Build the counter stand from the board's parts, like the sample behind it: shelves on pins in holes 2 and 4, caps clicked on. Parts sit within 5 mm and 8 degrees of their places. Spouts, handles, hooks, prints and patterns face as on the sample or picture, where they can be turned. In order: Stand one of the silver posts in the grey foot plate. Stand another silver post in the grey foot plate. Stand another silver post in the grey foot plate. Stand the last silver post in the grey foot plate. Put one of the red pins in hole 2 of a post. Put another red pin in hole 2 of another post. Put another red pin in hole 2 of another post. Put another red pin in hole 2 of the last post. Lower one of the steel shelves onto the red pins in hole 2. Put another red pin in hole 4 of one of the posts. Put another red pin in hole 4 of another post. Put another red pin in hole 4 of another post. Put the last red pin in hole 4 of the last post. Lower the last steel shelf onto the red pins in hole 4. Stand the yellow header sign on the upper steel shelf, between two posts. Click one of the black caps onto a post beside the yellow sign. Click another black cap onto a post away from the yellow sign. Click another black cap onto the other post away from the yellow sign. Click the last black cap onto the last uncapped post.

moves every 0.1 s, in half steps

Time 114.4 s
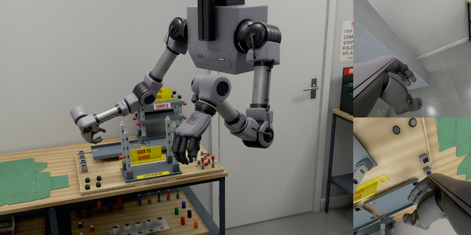C518 R395676737554530579447584504029t515525625i522569625m505569626r489540566l473538560e455620714 L500622531500600500578500563037t515479624i523427625m505427625r487426622l466426609e563628587

R486486605517512528500
R491490607519510527500
R496494605519508529500
R501496605519504529500
R508500606519502529500
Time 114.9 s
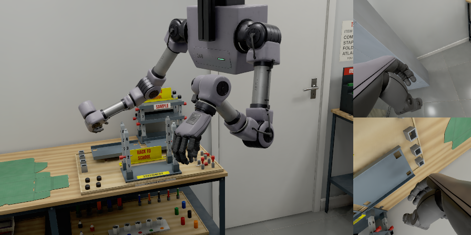C518 R393674767552531580427565523029t515525625i522569625m505569626r489540566l473538560e459617733 L500622531500600500578500563037t515479624i523427625m505427625r487426622l466426609e563628587

R516504605518498529500
R523510599518494529500
R532516597518492529500
R543522586515488528500
R555528574512482527500
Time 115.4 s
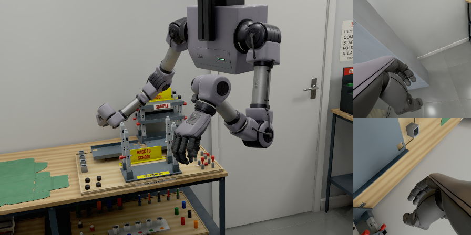C518 R401678793537530588411538525029t515525625i522569625m505569626r489540566l473538560e473613752 L500622531500600500578500563037t515479624i523427625m505427625r487426622l466426609e563628587

R566532560510478528500
R577532545507476525500
R589530528504474524500
R599526515502474523500
R605520504499474522500
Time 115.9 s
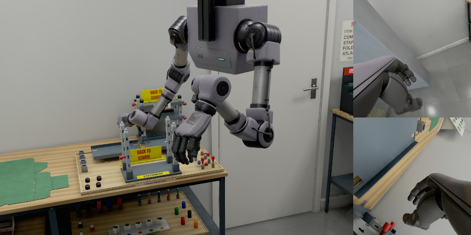C518 R424685802508532595401515503029t515525625i522569625m505569626r489540566l473538560e496607766 L500622531500600500578500563037t515479624i523427625m505427625r487426622l466426609e563628587

R607514494496476521500
R610510486496476520500
R608506478496478515500
R605504475495478513500
R603504471494478511500
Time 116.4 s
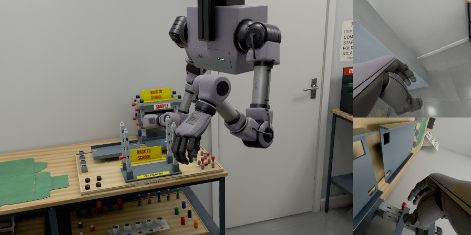C518 R453688796481535592402499480029t515525625i522569625m505569626r489540566l473538560e520599771 L500622531500600500578500563037t515479624i523427625m505427625r487426622l466426609e563628587

R602504468493480510500
R597506461494482507500
R599510456494482505500
R593512454495484502500
R593516448496486500500
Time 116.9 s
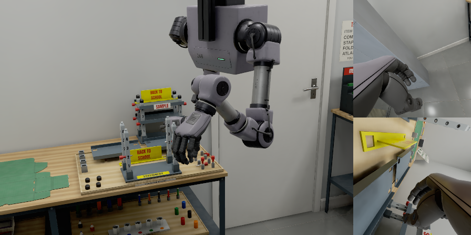C518 R479690785464539585407494464029t515525625i522569625m505569626r489540566l473538560e539595766 L500622531500600500578500563037t515479624i523427625m505427625r487426622l466426609e563628587

R585520445495486498500
R579522441494488496500
R576524440496490495500
R567524439498490495500
R557524442498492495500
